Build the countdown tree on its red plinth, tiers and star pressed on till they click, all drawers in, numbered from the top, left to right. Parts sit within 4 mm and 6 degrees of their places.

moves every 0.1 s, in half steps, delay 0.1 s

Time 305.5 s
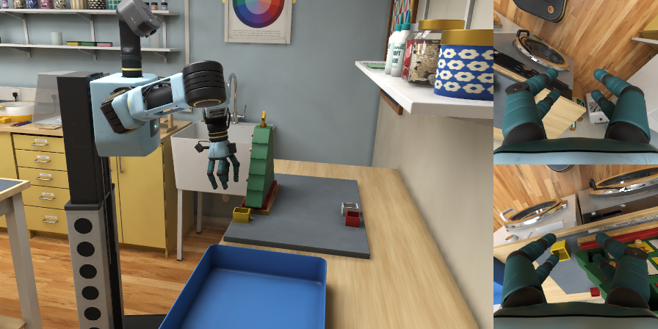C517 R485603541513599493549499587054t518465631i519536631m481535631r481465631e475522473 L466581669499600500463500593050t519533631i519467631m481467631r481533631e397551691

R516490433537600532500e420546393
R532498442540600527500
R543506450543598522500
R554516459543596514500
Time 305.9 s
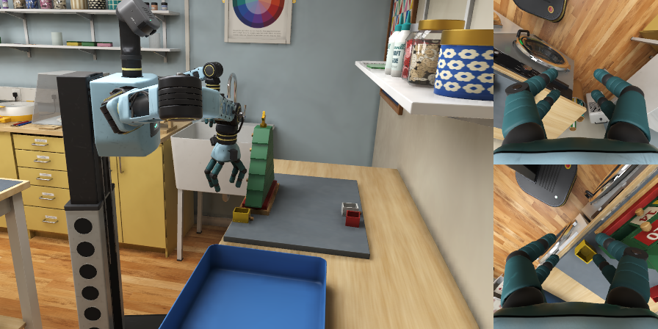C517 R486601531496599510588499548054t518465631i519536631m481535631r481465631e463528455 L466581669499600500463500593050t519533631i519467631m481467631r481533631e397551691

R557522466542590509500
R550530476537574503500
R541534482529556500500
R526534491518536498500
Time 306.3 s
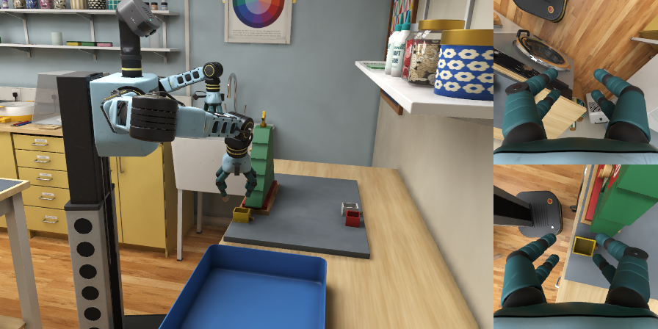C517 R495604526500594535600500499055t518465631i519536631m481535631r481465631e451537446 L466581669499600500463500593050t519533631i519467631m481467631r481533631e397551691

R512528496
hold
R500508500
hold
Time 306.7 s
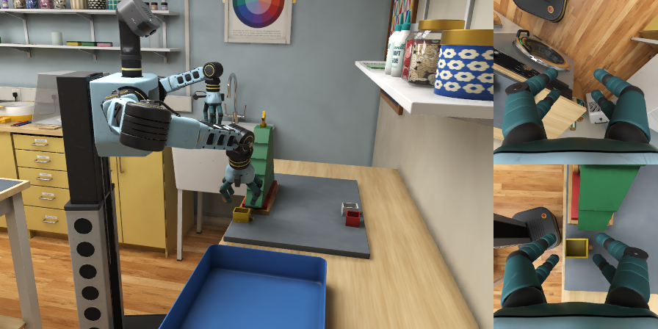C517 R499609525506591542599501483055t518465631i519536631m481535631r481465631e449540444 L466581669499600500463500593050t519533631i519467631m481467631r481533631e397551691

hold
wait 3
R497508501
R498518503
R498534503500502500500
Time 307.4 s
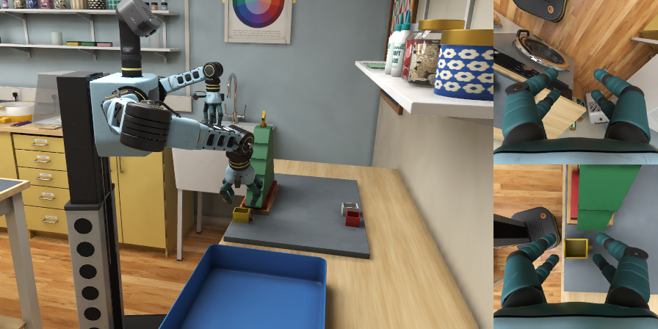C517 R499610525507591542599500484055t518465631i519536631m481535631r481465631e449540444 L466581669499600500463500593050t519533631i519467631m481467631r481533631e397551691

R498544503
R497544501
R497534501
R498522499
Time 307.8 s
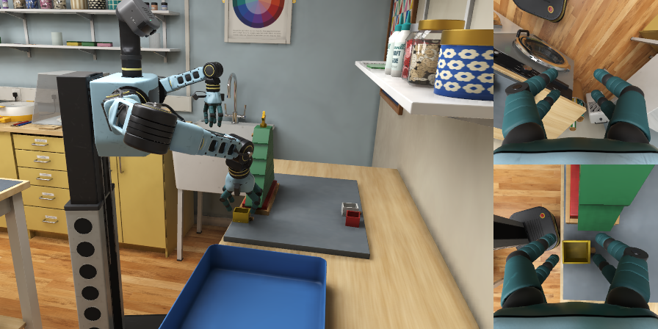C517 R499616525507591542599501483055t518465631i519536631m481535631r481465631e451541445 L466581669499600500463500593050t519533631i519467631m481467631r481533631e397551691

hold
hold
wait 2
Rm500489500r500511500
hold
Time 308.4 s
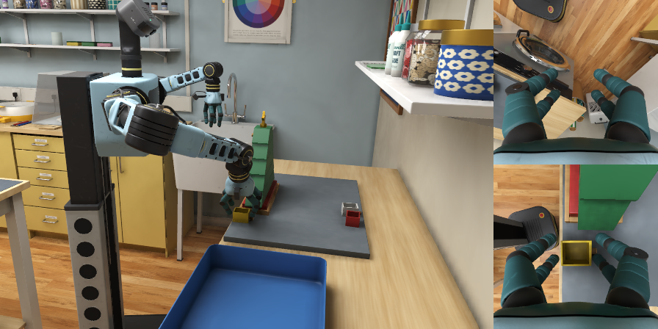C517 R499619525507591542598500483055t518465631i519536631m481535631r481465631e452542446 L466581669499600500463500593050t519533631i519467631m481467631r481533631e397551691

hold
Rm500490499r500510499
Rm500487498r500514498
hold
hold
Rm500487498
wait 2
R498490499
R498478499
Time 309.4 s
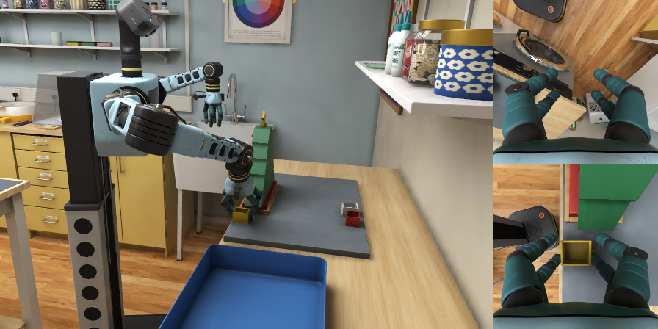C517 R499618525507591542598500483055t518465631i519536631m481530632r481471632e451542446 L466581669499600500463500593050t519533631i519467631m481467631r481533631e397551691

R501458496
R501442488
R506432473501502498500
R513436456500504500500
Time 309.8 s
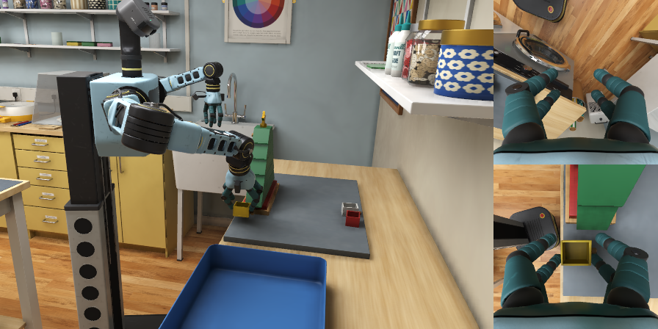C517 R499612524507591542598500482055t518465631i519536631m481530632r481471632e450541445 L466581669499600500463500593050t519533631i519467631m481467631r481533631e397551691

R517456446500504500500
R518480445500504500500
R513500458500504500500
R508512474
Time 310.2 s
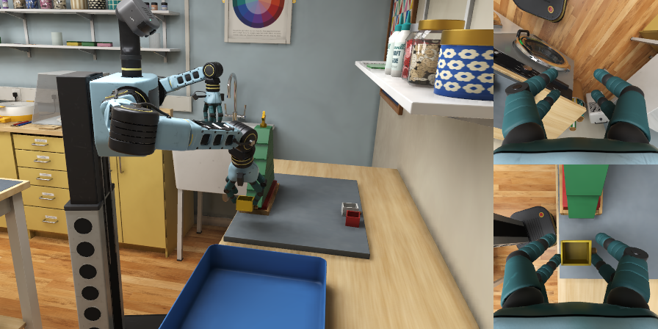C517 R502605516509591542598500480055t518465631i519536631m481530632r481471632e443541442 L466581669499600500463500593050t519533631i519467631m481467631r481533631e397551691

hold
hold
hold
hold
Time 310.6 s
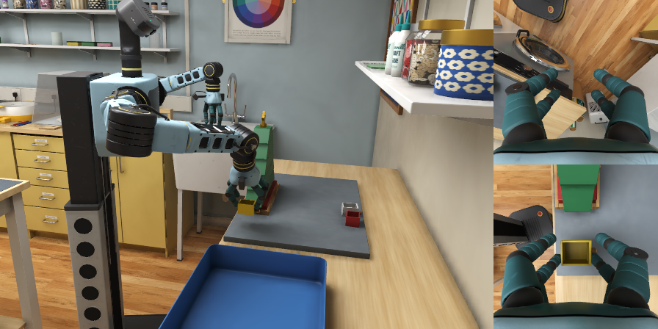C517 R503607514509591541598500479055t518465631i519536631m481530632r481471632e442542441 L466581669499600500463500593050t519533631i519467631m481467631r481533631e397551691

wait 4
R497500501
hold
hold
R497508501
R497518501
R497534501501500498500
R497546501502498497500
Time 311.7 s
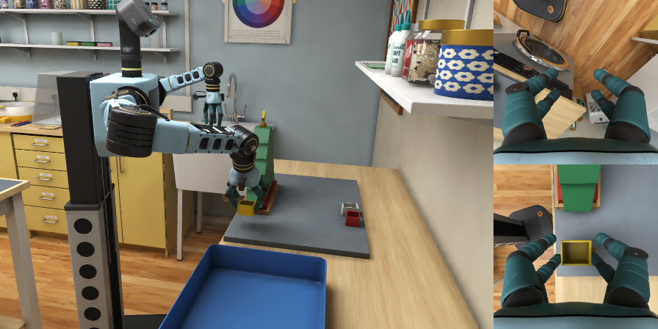C517 R503608515509591541598500479055t518465631i519536631m481530632r481471632e442542441 L466581669499600500463500593050t519533631i519467631m481467631r481533631e397551691

R496550502
R494546501
R496534499501500498500
R498520499
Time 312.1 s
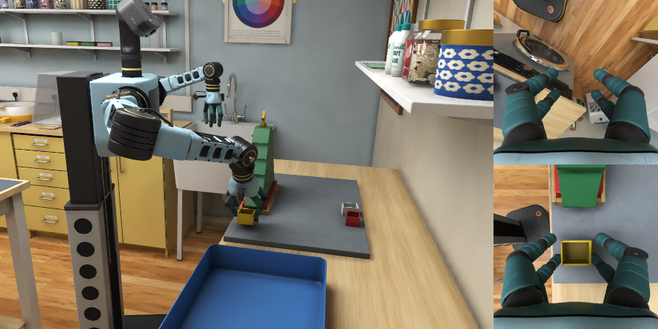C517 R503616515509590542598499480055t518465631i519536631m481530632r481471632e444543442 L466581669499600500463500593050t519533631i519467631m481467631r481533631e397551691

R498510499
hold
hold
hold
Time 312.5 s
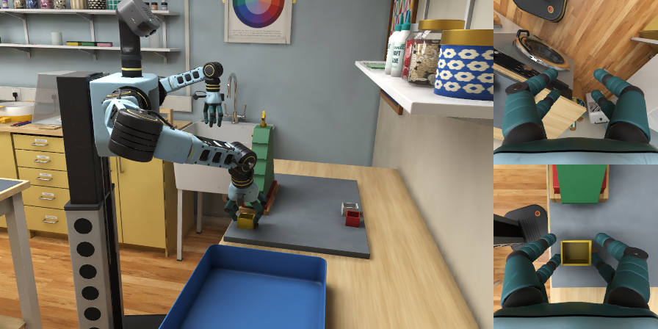C517 R502618515510590543598499480055t518465631i519536631m481530632r481471632e444544442 L466581669499600500463500593050t519533631i519467631m481467631r481533631e397551691

Rm500493499r500507499
Rm500499500r500499500
Rt500498500i500502500m500502500r500498500
Rt500497500i500503500m500503500r500496500
Rt500499500i500501500
Rr500498500
Ri500499500m500506499r500494499
Rm500504499r500496499
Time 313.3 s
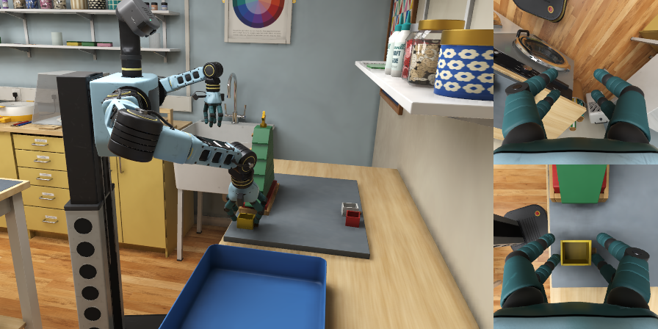C517 R502618515510590543598499480058t518463631i519537631m481533632r481467632e444544442 L466581669499600500463500593050t519533631i519467631m481467631r481533631e397551691

R498494499
R498484499
R497466501
R497448501
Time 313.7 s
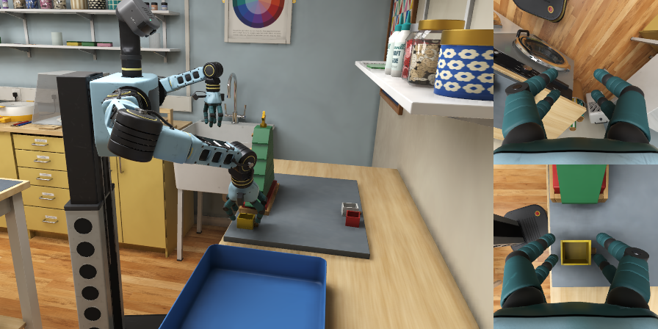C517 R502618515510590543598499480057t518463631i519537631m481537632r481463631e444544442 L466581669499600500463500593050t519533631i519467631m481467631r481533631e397551691

R497442501
R497448501
R498464499
R498480499
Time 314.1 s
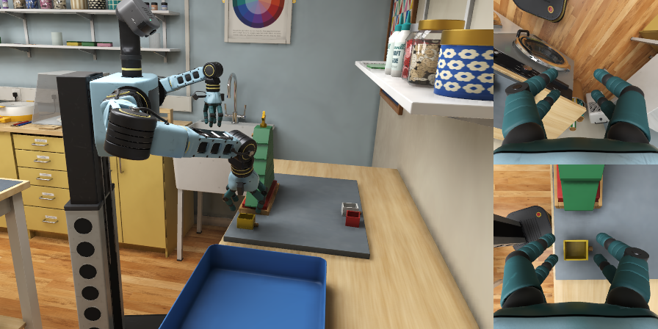C517 R502609515510590543598498480057t518463631i519537631m481537631r481463631e441543441 L466581669499600500463500593050t519533631i519467631m481467631r481533631e397551691

hold
hold
hold
R500498500496510502500t500504500i500495500m500495500r500505500
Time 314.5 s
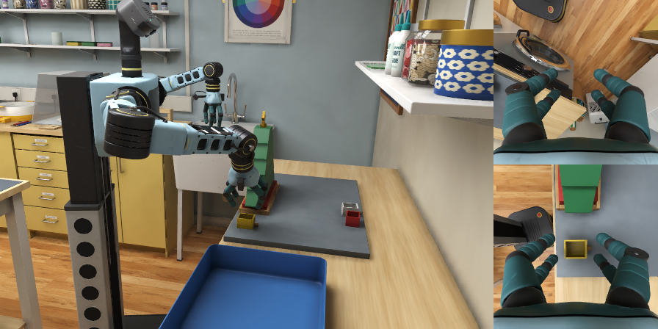C517 R502607515510590543598499480057t518463631i519537631m481537631r481463631e441543441 L466581669499600500463500593050t519533631i519467631m481467631r481533631e397551691

R503498499491522503500t500509499i500487499m500487498r500513498
R506498499484542506500t500504500i500496500m500496500r500504500
R510500499476562511500t500512498i500482497m500482497r500518497e537478517
R513500499470580516500t500498501i500503501m500503501r500497501
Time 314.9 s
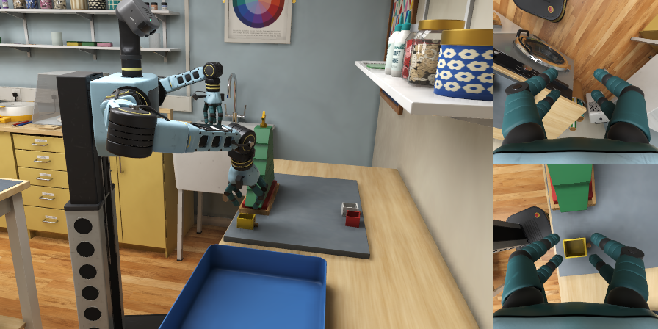C517 R503607514513592536594500466043t518470631i519529631m481529631r481471631e442542441 L466581669499600500463500593050t519533631i519467631m481467631r481533631e397551691

R516500498466592523500m500504500
R519498496467600528500t500494501m500508501
R522498496471604533500i500505500
R522498496476604537500r500498500
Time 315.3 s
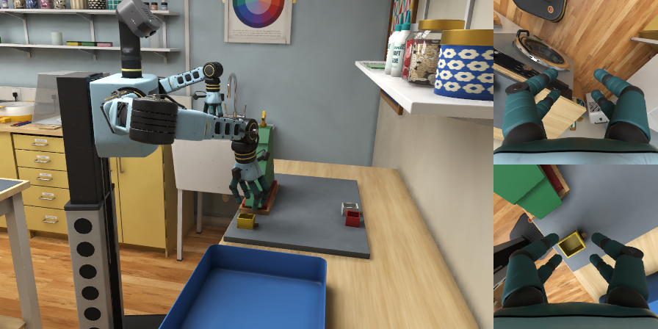C517 R506607514512599512566501425046t518468631i519531631m481531631r481469631e452537446 L466581669499600500463500593050t519533631i519467631m481467631r481533631e397551691

R522500496481604540500e574474562
R521502494487600542500
R522506493492594540500
R516514494497580534500
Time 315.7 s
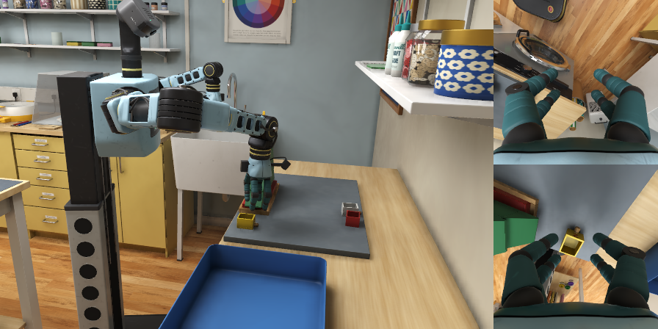C517 R510608513492600500515501401048t518468631i519532631m481531631r481468631e464533456 L466581669499600500463500593050t519533631i519467631m481467631r481533631e397551691

R512522493499562526500
R506524494502538516500
R502524497502520508500
hold
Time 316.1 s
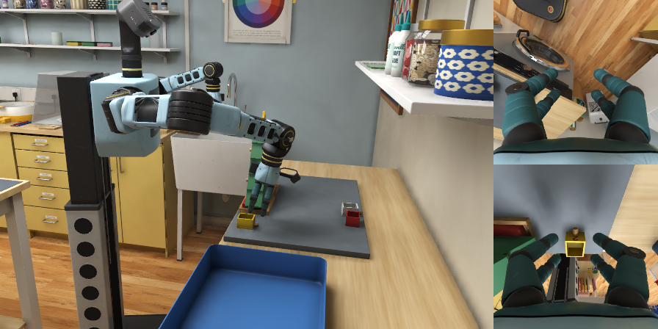C517 R511611512478597504481500402048t518468631i519532631m481532631r481468631e469535460 L466581669499600500463500593050t519533631i519467631m481467631r481533631e397551691

R498508499
R498502499
hold
hold
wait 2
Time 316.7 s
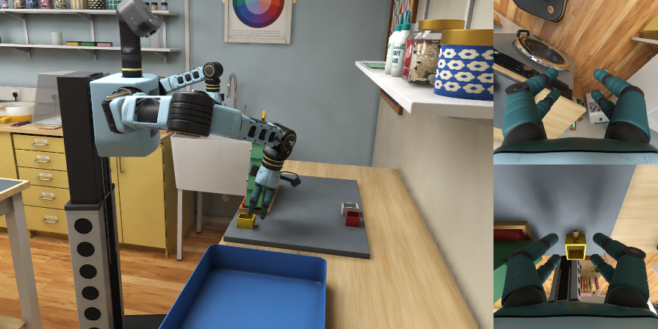C517 R512613512477597505480500402048t518468631i519532631m481532631r481468631e470536460 L466581669499600500463500593050t519533631i519467631m481467631r481533631e397551691

R498508499
R498518499
R498532499499500497500
R497544501
R497544501
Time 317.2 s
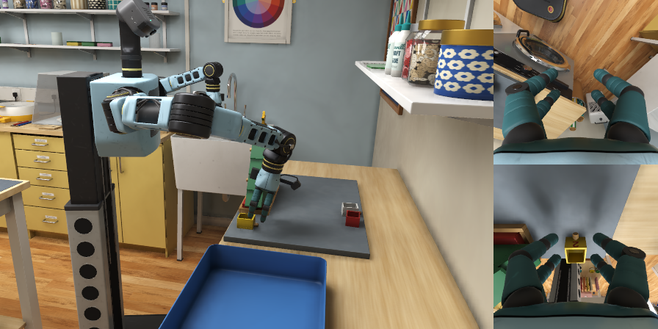C517 R512616512478597505480500402048t518468631i519532631m481532631r481468631e470537460 L466581669499600500463500593050t519533631i519467631m481467631r481533631e397551691

R498536499
R498522499
hold
hold
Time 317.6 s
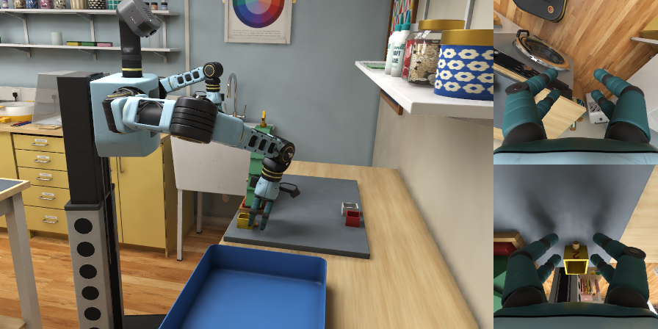C517 R512621512478598505480500402048t518468631i519532631m481532631r481468631e471539461 L466581669499600500463500593050t519533631i519467631m481467631r481533631e397551691

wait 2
Rm500488500r500512500
hold
Rr500511500
Rm500491499r500511499
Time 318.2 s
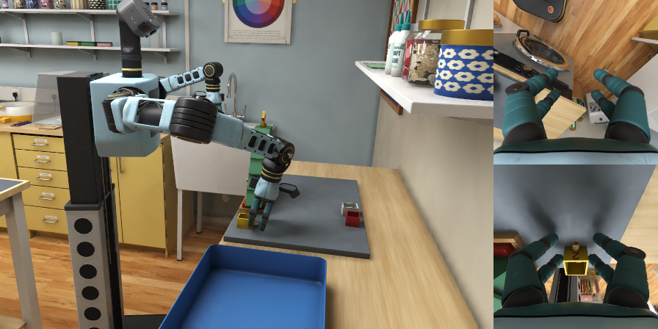C517 R512622512479598505480500402048t518468631i519532631m481526632r481473632e471539461 L466581669499600500463500593050t519533631i519467631m481467631r481533631e397551691

Rm500487498r500514498
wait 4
R498492499
R497480498
R496460499500498500500e495480497
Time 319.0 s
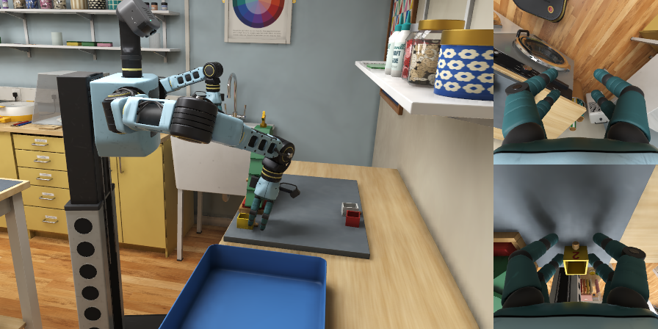C517 R512621512478598505480500402048t518468631i519532631m481526633r481474633e471539461 L466581669499600500463500593050t519533631i519467631m481467631r481533631e397551691

R492442502500494500500
R483428508500480500500
R472424513500462500500
R457426522500438500500
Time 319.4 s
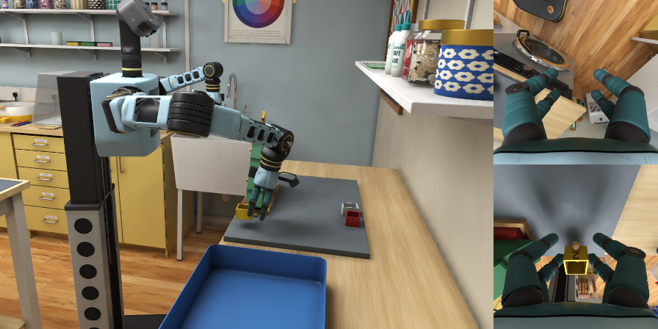C517 R510612513479598503485500401048t518468631i519532631m481526633r481475633e469536460 L466581669499600500463500593050t519533631i519467631m481467631r481533631e397551691

R444430530499418502500
R434434538499404502500e504470512
R429438542501396503500e507464519
R428444546499392504500
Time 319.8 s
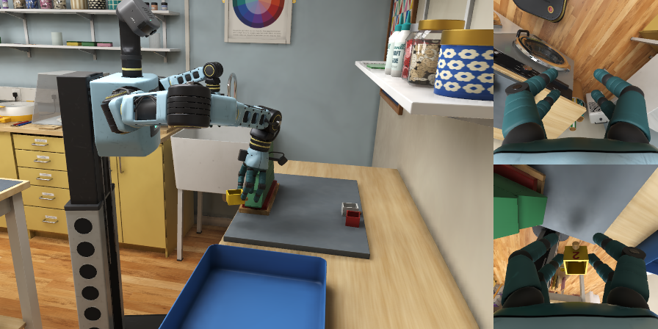C517 R502601517480598494529500404048t518468631i519532631m481526633r481475633e469532460 L466581669499600500463500593050t519533631i519467631m481467631r481533631e397551691

R431448550498390503500
R436452556498390503500
R442456562497390505500
R449462569495390504500
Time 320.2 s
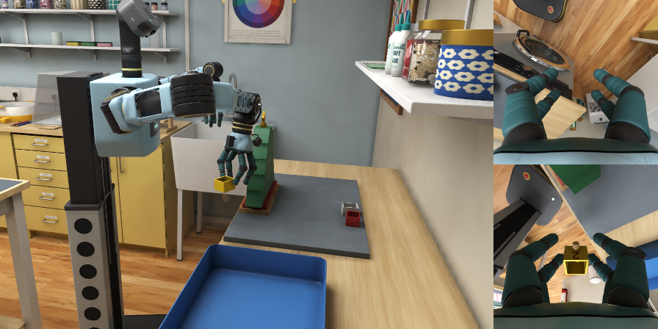C517 R492593525486597482578499437048t518468631i519532631m481526633r481475633e471526464 L466581669499600500463500593050t519533631i519467631m481467631r481533631e397551691

R454468575492392504500e538468576
R463474581493392503500e538470588
R468476587492392502500e535472591
R475480592492392502500e531478598
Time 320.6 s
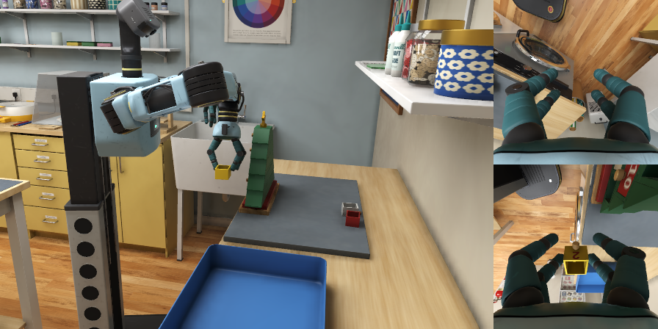C517 R485588537499596473600499494048t518468631i519532631m481526633r481475633e476521475 L466581669499600500463500593050t519533631i519467631m481467631r481533631e397551691

R481482593491392499500e525482599
R485484594491394496500e520484593
R490484594492394494500e513486588
R494484595493392493500e508488578
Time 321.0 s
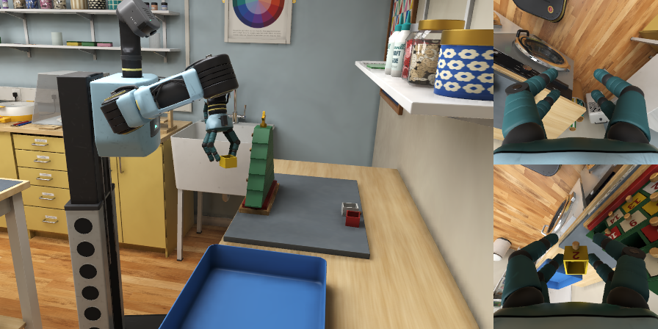C517 R483585553517595472586500551048t518468631i519532631m481526633r481475633e481518491 L466581669499600500463500593050t519533631i519467631m481467631r481533631e397551691

R500484597494392491500e505492568
R507484591495394489500e501494553
R513484585498400489500e499494538
R521486569499416490500e501500520
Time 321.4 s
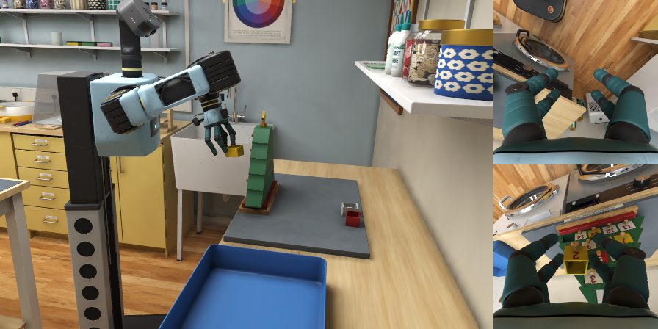C517 R483582568534592483542501591048t518468631i519532631m481526633r481475633e482516503 L466581669499600500463500593050t519533631i519467631m481467631r481533631e397551691

R527486554500432493500e501502506
R528492531501456496500
R524494514501474496500
hold
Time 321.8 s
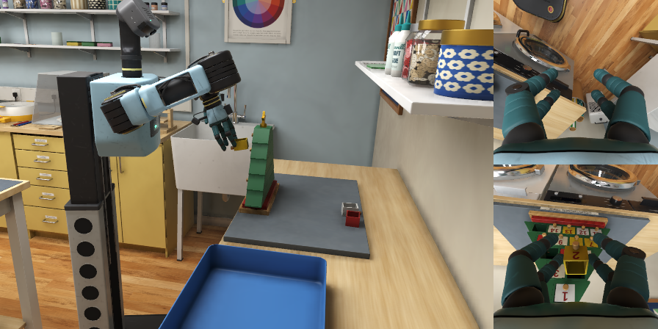C517 R488580577541591496507501600048t518468631i519532631m481526633r481475633e482516506 L466581669499600500463500593050t519533631i519467631m481467631r481533631e397551691

hold
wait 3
R499500497
hold
hold
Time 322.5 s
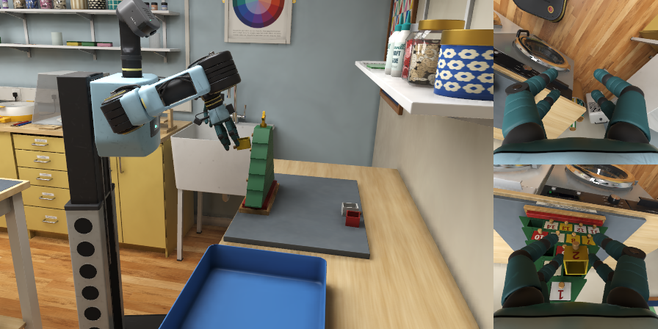C517 R489580578542591498504500600048t518468631i519532631m481526633r481475633e482516505 L466581669499600500463500593050t519533631i519467631m481467631r481533631e397551691

hold
hold
hold
R498498496
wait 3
R502500494
R508500491
R514500490
R516500491
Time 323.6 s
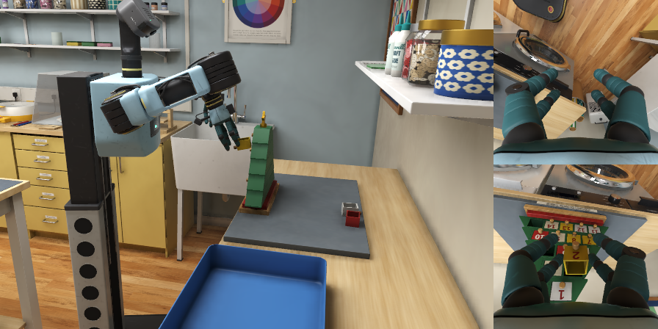C517 R490580577542591498504500600048t518468631i519532631m481526633r481475633e482517504 L466581669499600500463500593050t519533631i519467631m481467631r481533631e397551691

R516498494
R513498494
R508502491
R505506489500502500500
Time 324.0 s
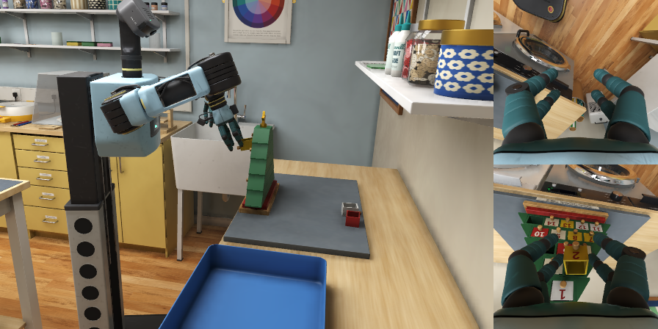C517 R493580576542591498504500600048t518468631i519532631m481526633r481475633e482517503 L466581669499600500463500593050t519533631i519467631m481467631r481533631e397551691

R504504491501504503500
R508498496500506507500
R513490502502512516500
R521486504502518523500
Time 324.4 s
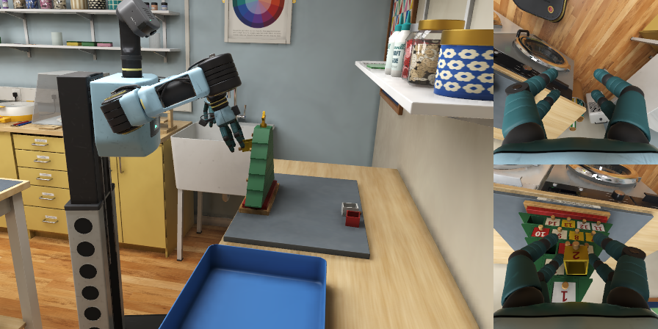C517 R494581576541591498506500600048t518468631i519532631m481526633r481475633e482518502 L466581669499600500463500593050t519533631i519467631m481467631r481533631e397551691

R526484505503520524500
R529486503503520524500
R530488498504516519500
R528492497504512515500
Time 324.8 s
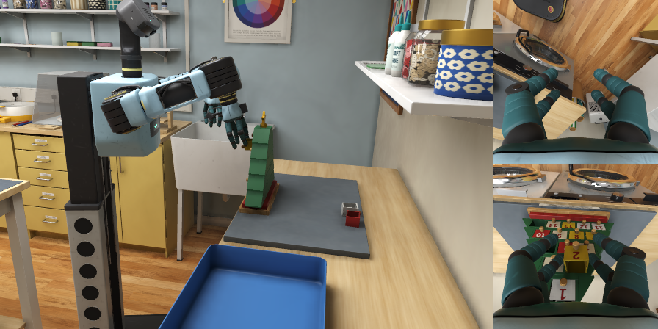C517 R497579577529596495515500599048t518468631i519532631m481526633r481475633e483520503 L466581669499600500463500593050t519533631i519467631m481467631r481533631e397551691

R522494496
hold
R502498497500502500500
hold
